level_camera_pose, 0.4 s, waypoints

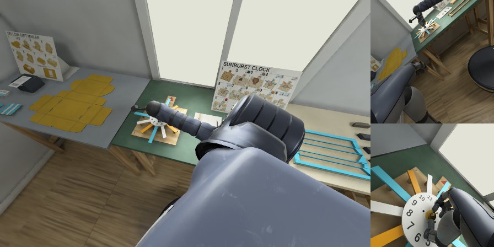R -146 653 504, -2 100 0, 6 0 100, 10, tips 17 29 106, 18 64 107, 7 44 67, -10 42 59, -21 41 54. L -424 467 -256, 0 100 0, -27 0 -96, 96, tips 15 29 113, 21 -122 113, 4 -123 115, -12 -123 111, -29 -118 91. Base. Head -54 55. Camera 699, 0 82 57, 100 0 0
R464663376498600500506500600010t500500500i500500500m500500500r500500500l500500500 L394617186500600500473500404096t500500500i500500500m500500500r500500500l500500500 B500500500 E500500

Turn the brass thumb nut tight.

R463664375501600501575499566007t501501499i500498499m500500501r500500501 Li500499499l500498499
